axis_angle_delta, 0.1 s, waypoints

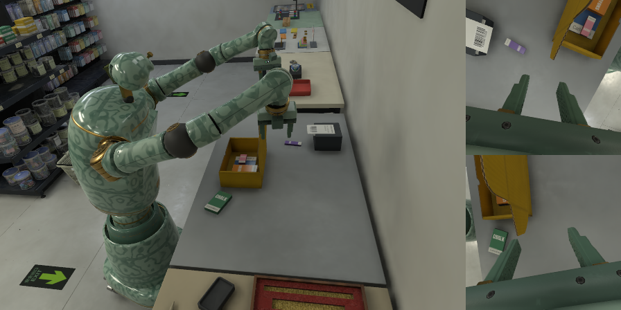R 649 -211 281, 2 34 -94, 100 -4 0, 71. L 666 185 271, 0 -19 -98, -100 3 -1, 42. Base. Camera 549 -1063 805, -4 82 -57, 100 -1 -9

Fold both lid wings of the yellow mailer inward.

right position: 0.1 0.4 0.0; rotation: -0.19 0.09 -0.98 0.9
left position: 0.2 0.3 -0.2; rotation: -0.68 0.73 0.00 0.5
base: -4.1 5.0 -7.2
